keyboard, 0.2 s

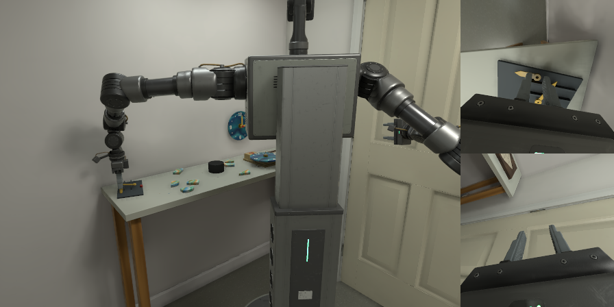R 708 270 1315, -17 17 97, -4 -99 17, 48. L -504 473 1233, 0 100 -1, -32 0 95, 22. Base. Camera 504, -1 26 96, 100 2 0

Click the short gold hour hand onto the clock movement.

L> f5
